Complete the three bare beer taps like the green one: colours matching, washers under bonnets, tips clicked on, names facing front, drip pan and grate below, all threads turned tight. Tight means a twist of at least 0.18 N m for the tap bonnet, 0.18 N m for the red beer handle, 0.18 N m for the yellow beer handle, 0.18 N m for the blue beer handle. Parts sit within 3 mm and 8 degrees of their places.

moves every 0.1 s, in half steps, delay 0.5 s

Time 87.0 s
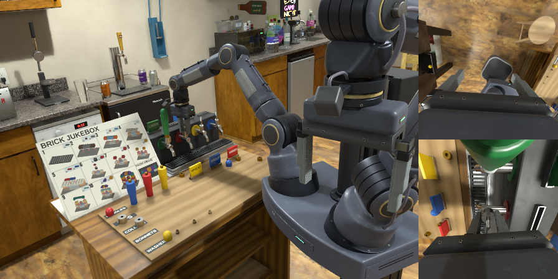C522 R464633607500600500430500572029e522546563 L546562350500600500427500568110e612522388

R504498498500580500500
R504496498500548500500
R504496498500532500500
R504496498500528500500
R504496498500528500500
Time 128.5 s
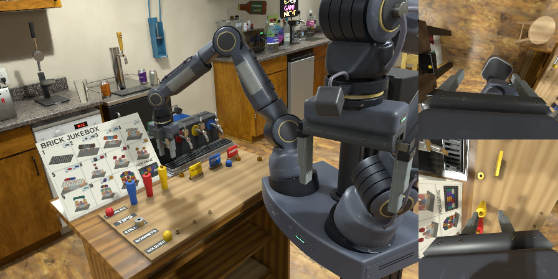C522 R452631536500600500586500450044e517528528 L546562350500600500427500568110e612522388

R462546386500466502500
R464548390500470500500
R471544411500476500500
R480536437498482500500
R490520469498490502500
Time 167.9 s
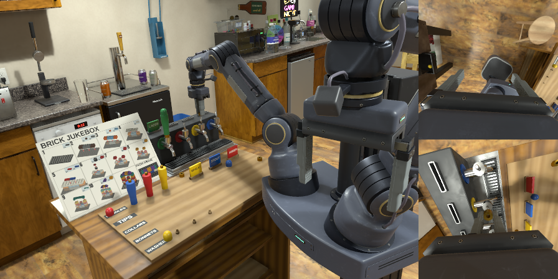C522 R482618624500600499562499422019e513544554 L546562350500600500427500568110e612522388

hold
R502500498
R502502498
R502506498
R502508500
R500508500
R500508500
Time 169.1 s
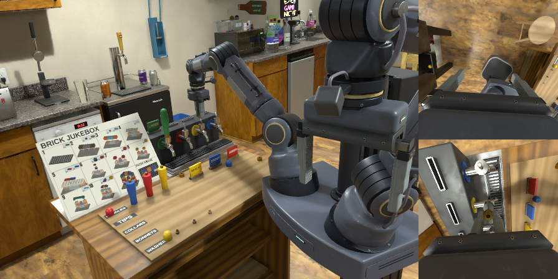C522 R482621624500600500563500422019e513544554 L546562350500600500427500568110e612522388

R500510502
R500510502500500500500
R500510502
R500508502502500502500
R502508502504500504500
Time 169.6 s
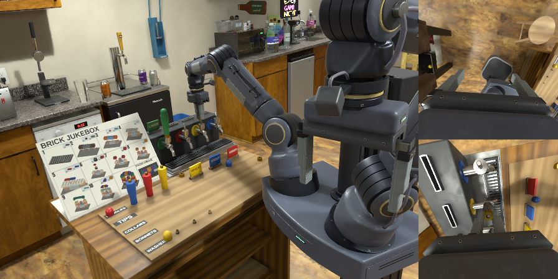C522 R482623624503600497563496422019e511547556 L546562350500600500427500568110e612522388

R502506500506500504500
R502508500504500504500
R502506500
R502506500502500502500
R502508500
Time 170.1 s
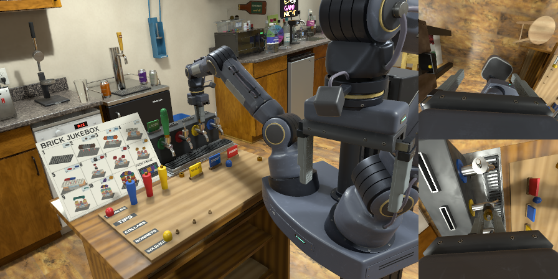C522 R482626624502600497563497422019e511547556 L546562350500600500427500568110e612522388

hold
hold
R502502500500500500515
hold
hold
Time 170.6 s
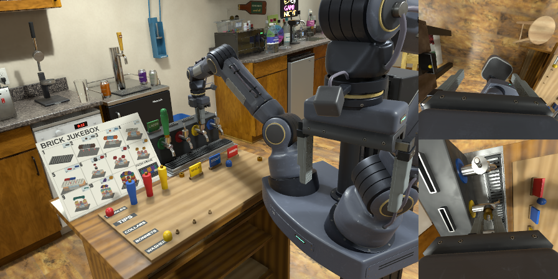C522 R482629624500600500563500422019e511546555 L546562350500600500427500568110e612522388

hold
hold
R502498498
hold
hold
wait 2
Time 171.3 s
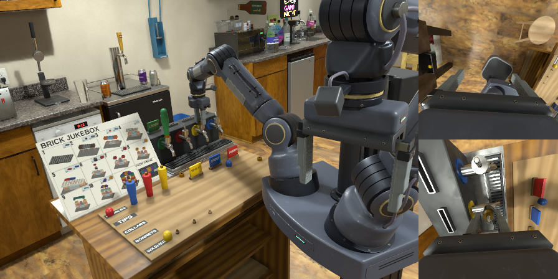C522 R482629624500600500563500422035e511547555 L546562350500600500427500568110e612522388

hold
hold
R504498498
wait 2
R502498500
R502494500
R502472498500498500500
R504442498500496500500
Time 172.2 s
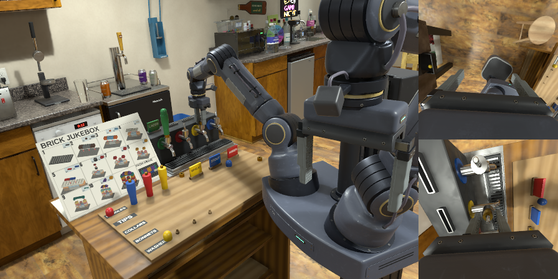C522 R482629624500600500563500422035e511546555 L546562350500600500427500568110e612522388

R512408491500494500500
R521392479500494500500
R538404460500494500500
R551434439500492500500
R547482417500492500500
R529526406498492500500
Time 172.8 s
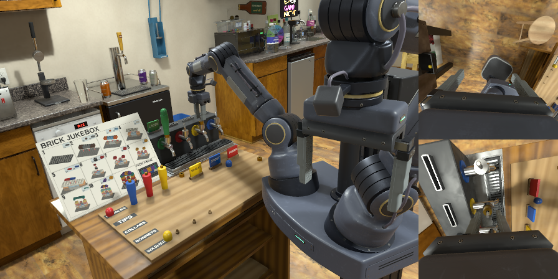C522 R483618623500600500565500424035e514542553 L546562350500600500427500568110e612522388

R497558406498492500500
R467572412500492498500
R447580415500492498500
R439582421500492500500
R440582425500492500500
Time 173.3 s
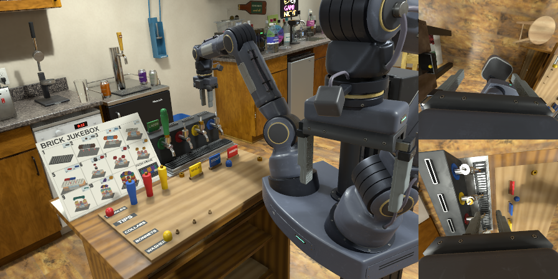C522 R493607605499600500570501428035e530526540 L546562350500600500427500568110e612522388

R440580425500492500500
R440580425498492502500
R440582425498492502500
R444580429500494500500
R446578433500494500500
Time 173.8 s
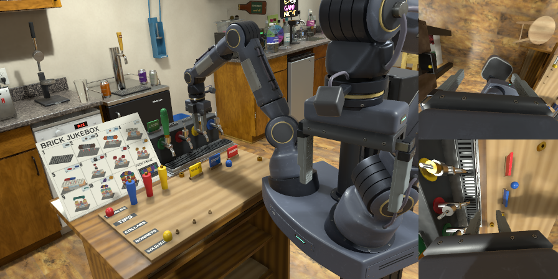C522 R481626585500600500575500433035e529526537 L546562350500600500427500568110e612522388

R461560452500494502500
R476542469500494502500
R493520488
hold
hold
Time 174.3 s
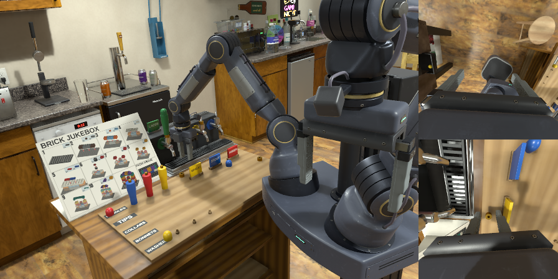C522 R464650564501600500579499439035e509535534 L546562350500600500427500568110e612522388

hold
R500514500
R500528500
R500530500
R502520502
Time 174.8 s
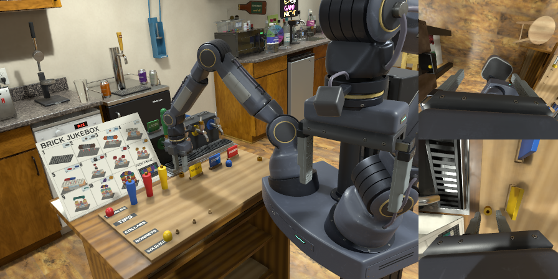C522 R461656560500600500581500441035e505538533 L546562350500600500427500568110e612522388

R502510502
hold
hold
R502498500500500500477
hold
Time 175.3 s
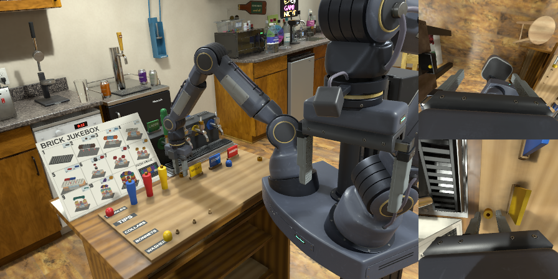C522 R460661560500600500581500441035e502541534 L546562350500600500427500568110e612522388

hold
hold
hold
hold
hold
hold
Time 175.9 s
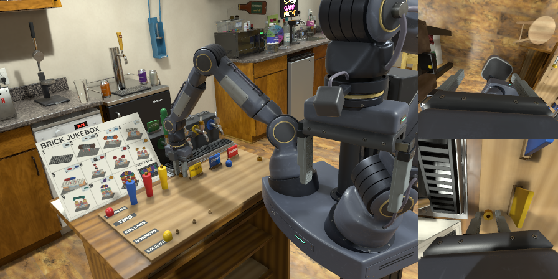C522 R460662560500600500581500441021e501542534 L546562350500600500427500568110e612522388

R506468504500498500500
R511436513500492500500
R526410535500486500500
R539396556500480500500
R550392569500476500500
R552398575500476500500
R549400581500476500500
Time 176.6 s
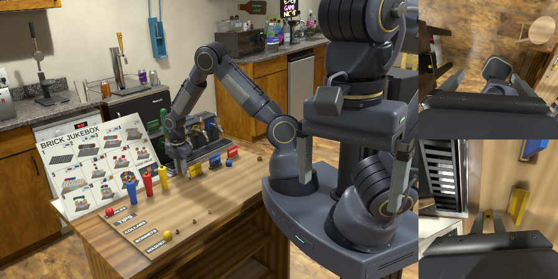C522 R461658561500600500582500442020e502540534 L546562350500600500427500568110e612522388

R539406586500478498500
R513420595500478498500
R484440601500476500500
R457472593500476500500
R444496575500476500500
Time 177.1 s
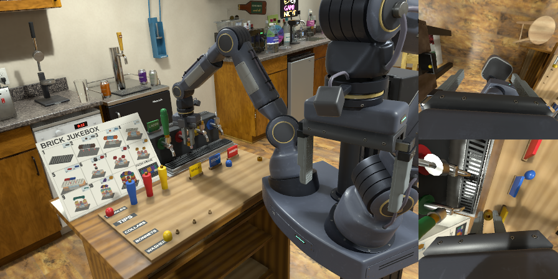C522 R473629580499600500592501461020e524528537 L546562350500600500427500568110e612522388

R457512547500480500500
R475514525502484502500
R492508508
hold
hold
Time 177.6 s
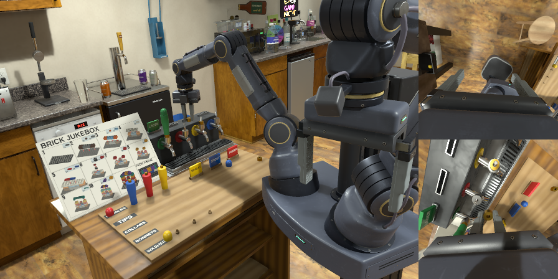C522 R467616603501600499598499482020e515537545 L546562350500600500427500568110e612522388

hold
R502498500
hold
R502500498
R502504498
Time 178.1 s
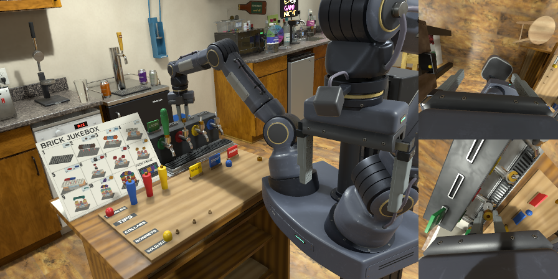C522 R464618607500600500599500489020e512540548 L546562350500600500427500568110e612522388

R502508500
R502508500
R502508500
R502508500500500498500
R500508500500500496500
R500508500500500496500
R500508498500500496500
R500508498
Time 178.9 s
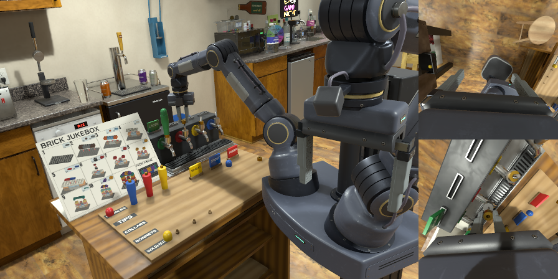C522 R464620607500600500599500489020e511541548 L546562350500600500427500568110e612522388

R498508500
R498508500500500500500
R498510500
R500510500
R500508500500498504500
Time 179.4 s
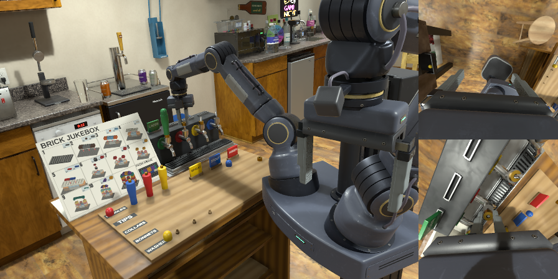C522 R464623607504600500599496489020e509543549 L546562350500600500427500568110e612522388

R500506500500498506500
R502506500500500506500
R502508500500500506500
R502508500
R502506500
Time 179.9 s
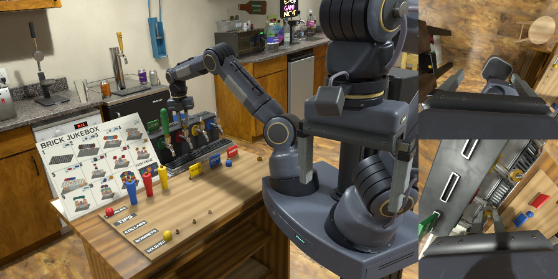C522 R464626607504600500599496489020e509544549 L546562350500600500427500568110e612522388

R502506500
hold
hold
R502502498500500500515
hold
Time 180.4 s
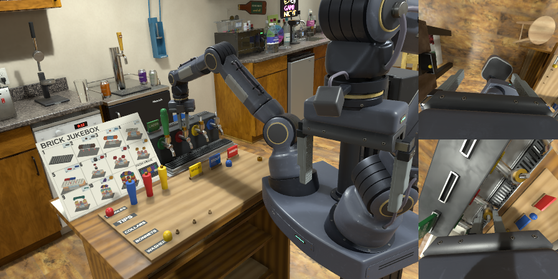C522 R464628607500600500599500490020e510543549 L546562350500600500427500568110e612522388

hold
hold
R502500500
hold
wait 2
R504468498
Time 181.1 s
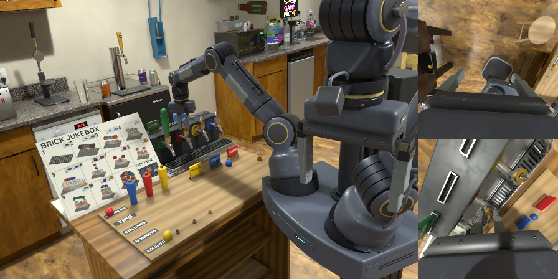C522 R464629607500600500599500490027e509543549 L546562350500600500427500568110e612522388

R506436496
R513400489
R525390477
R544408455
R565444438
R588490433
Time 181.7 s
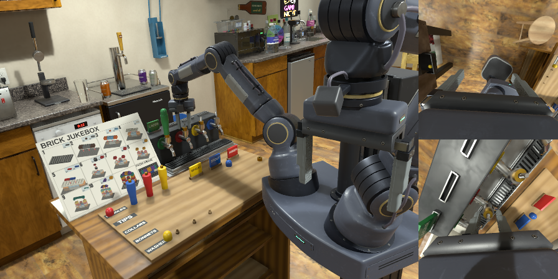C522 R464623607500600500599500490035e511541548 L546562350500600500427500568110e612522388

R605530442
R608556460
R607568474
R607578484
R608580490
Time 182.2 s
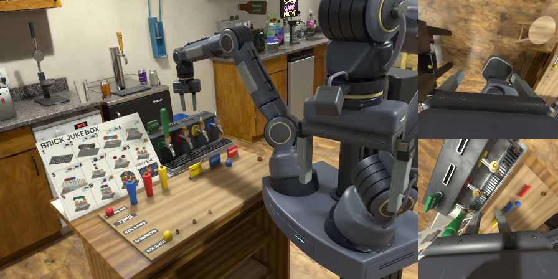C522 R478605594500600500599500490035e530526539 L546562350500600500427500568110e612522388

R608582490
R604578490
R604580492
R602580492
R602582492
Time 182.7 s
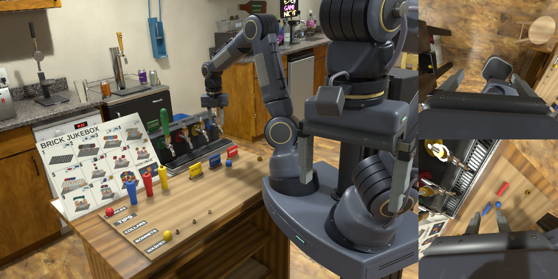C522 R504621588500600500599500490035e543521535 L546562350500600500427500568110e612522388

R596578493
R572564494
R546546495500500500500
R522524499
hold
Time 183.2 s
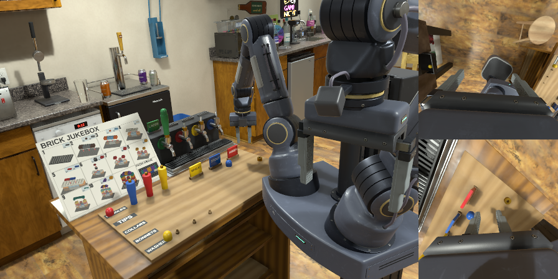C522 R534646585500600500599500489035e538524539 L546562350500600500427500568110e612522388

R500498500
hold
hold
hold
R498500500
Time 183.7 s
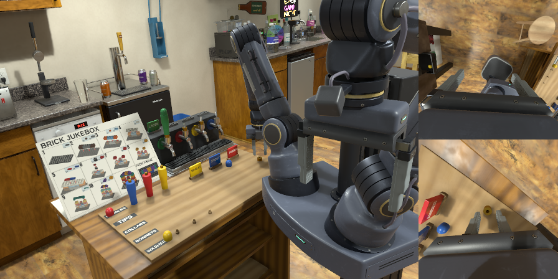C522 R545656584500600500599500489035e532530548 L546562350500600500427500568110e612522388

hold
R498500500
hold
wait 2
R502514500
R502530500
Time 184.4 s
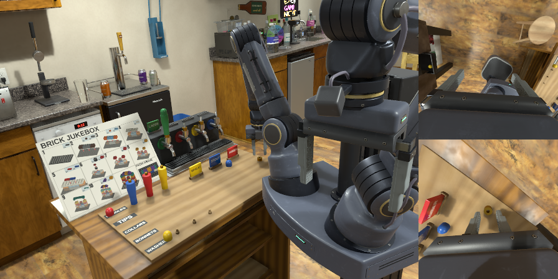C522 R545656584500600500599500489035e532530548 L546562350500600500427500568110e612522388

R502532500e495518526
R500524500
hold
R500502500
hold
R500500498500500500477
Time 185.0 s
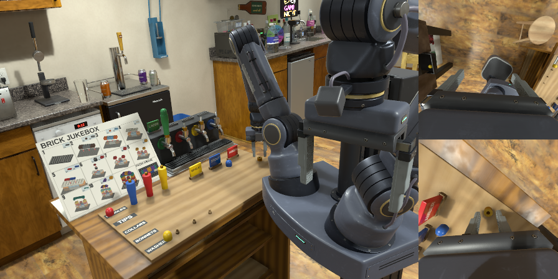C522 R545659584500600500599500489035e531532551 L546562350500600500427500568110e612522388

hold
hold
hold
hold
hold
hold
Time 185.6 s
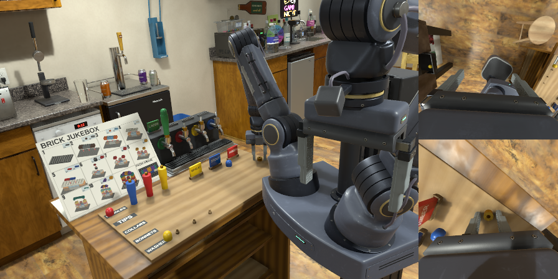C522 R545663584500600500599500489035e530534553 L546562350500600500427500568110e612522388

hold
R498474504
R491448515
R472430538
R453424563
R440426577
R433426586
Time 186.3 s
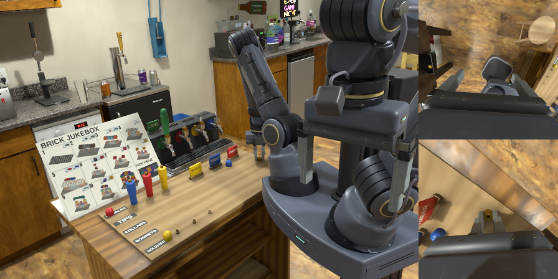C522 R545661585500600500599500489019e531533552 L546562350500600500427500568110e612522388

R431432588
R431436588
R431436590
R431438590
R429438592
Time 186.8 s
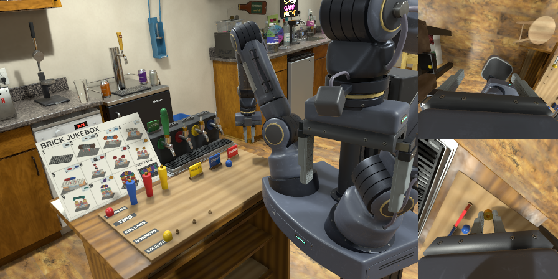C522 R534643599500600500599500489019e532528545 L546562350500600500427500568110e612522388

R433442588
R438454580
R450470565
R465488546
R481502525
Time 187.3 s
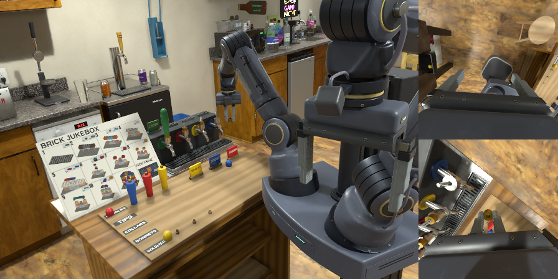C522 R513624625501600499599499489019e522538553 L546562350500600500427500568110e612522388

R493504510
hold
hold
hold
hold
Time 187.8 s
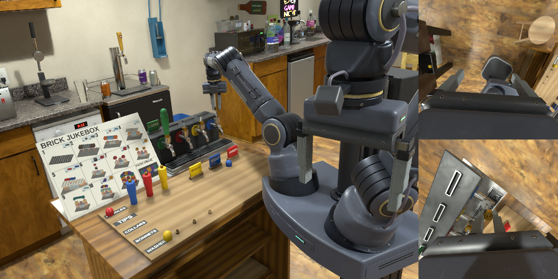C522 R501618640500600499599500489019e517551565 L546562350500600500427500568110e612522388

hold
R504496500
hold
R502496498
hold
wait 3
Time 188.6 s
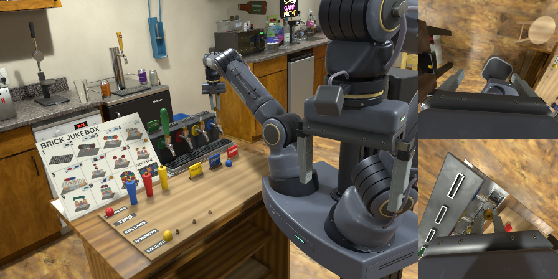C522 R501619641500600500599500489019e517552565 L546562350500600500427500568110e612522388

R502502498
R502504498
R502506498
R502508498
R502510500
R502508500502500498500
R502508500502500496500
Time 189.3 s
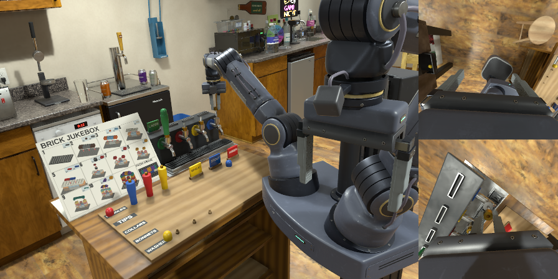C522 R501619641500600500599500489019e517552565 L546562350500600500427500568110e612522388

R500508498500500496500
R500508498500500496500
R500508498500500496500
R500508498
R500508500
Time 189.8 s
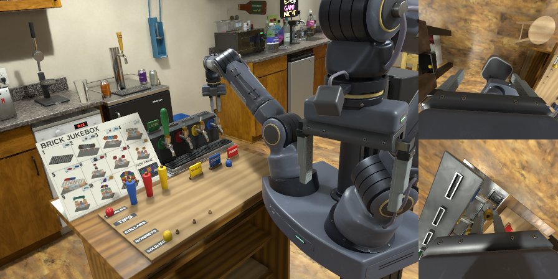C522 R501622641501600500599499489019e516552565 L546562350500600500427500568110e612522388

R500508500
R500508498
R502508498500500502500
R502508498500500506500
R504506500500500506500
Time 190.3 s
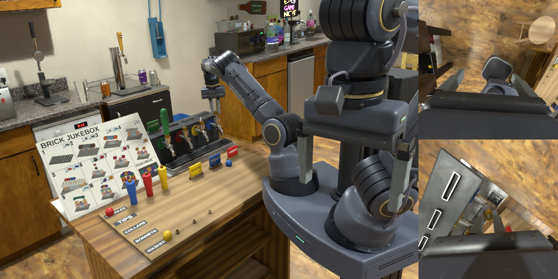C522 R500624641504600500599496489019e515554565 L546562350500600500427500568110e612522388

R504506500500500504500
R504506500
R502506498500500502500
R502506498
hold
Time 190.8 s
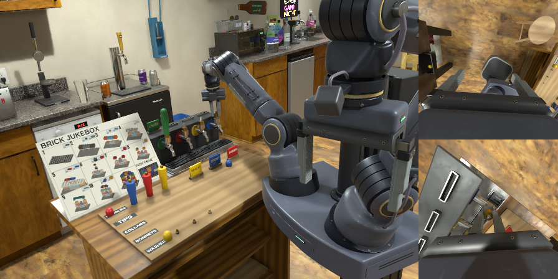C522 R500627641503600500599497489019e515554565 L546562350500600500427500568110e612522388

hold
hold
hold
R502500500
R504502500
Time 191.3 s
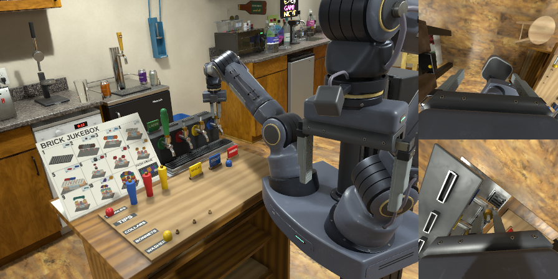C522 R501629641500600500599500489019e515554566 L546562350500600500427500568110e612522388

hold
hold
R502498500
hold
hold
hold
R502498498500500500515
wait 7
